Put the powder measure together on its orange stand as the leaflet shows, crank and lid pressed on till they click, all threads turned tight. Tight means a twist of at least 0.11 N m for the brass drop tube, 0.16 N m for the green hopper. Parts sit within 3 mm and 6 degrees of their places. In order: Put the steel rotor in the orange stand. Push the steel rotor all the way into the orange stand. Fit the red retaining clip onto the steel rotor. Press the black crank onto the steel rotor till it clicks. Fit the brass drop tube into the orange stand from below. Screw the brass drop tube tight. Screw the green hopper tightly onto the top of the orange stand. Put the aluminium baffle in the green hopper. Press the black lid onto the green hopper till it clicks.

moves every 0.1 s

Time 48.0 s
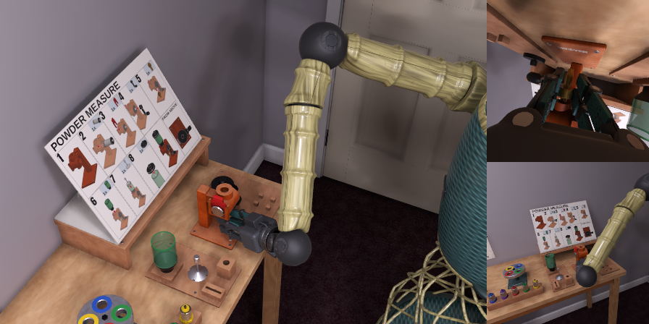C545 R488817517435538566428499430025e545721572

R501497500
R500496500
R500499500
hold
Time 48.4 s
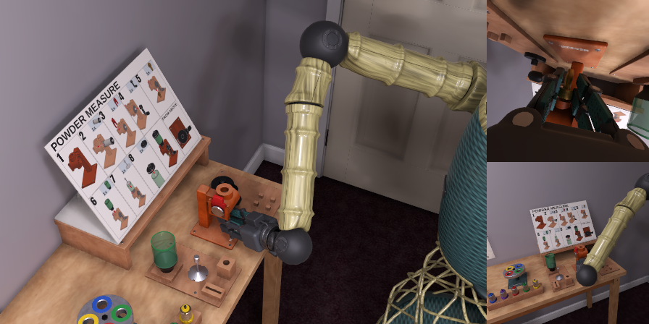C545 R489816517435538566428499430025e545721572

hold
hold
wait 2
R499501500500498500500
R501500501500491500500
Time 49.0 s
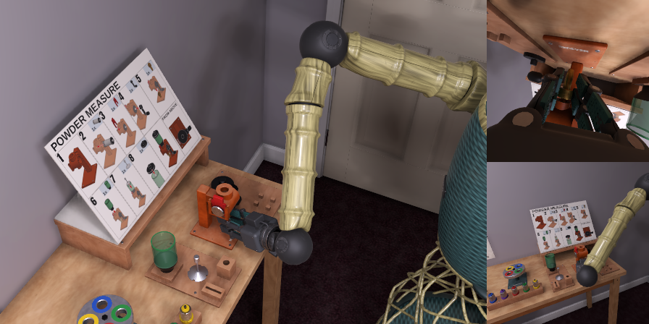C545 R489817517434538564430499428024e545721572

R502498502500484500500
R502498503500481500500
R501499503500481500500
R501499502500481500500
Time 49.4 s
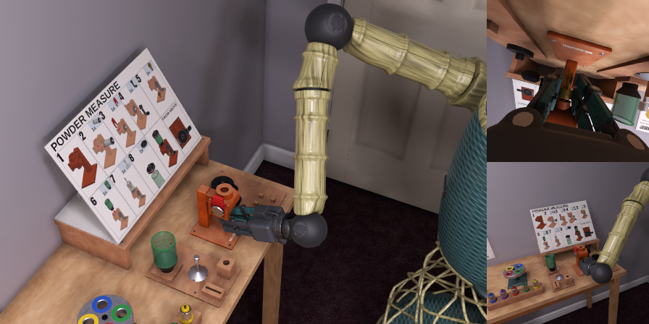C545 R489816518418538543453500412024e548714580

R501499502500481500500
R501498502500481500500e509489526
R500499502500483500500
R500500501500490500500
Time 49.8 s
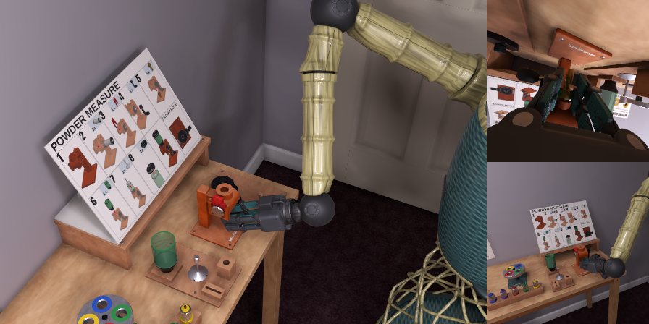C545 R490817520410539519479500402024e552708591

R500502500
hold
hold
R499502499500500500510
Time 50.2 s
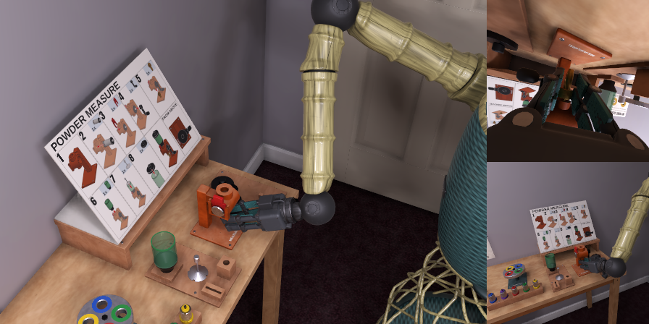C545 R490817520410538519480500402024e552708592

R499501499500501500504
R500502498500506500500
R501501497500512500500
R501502496501518500500
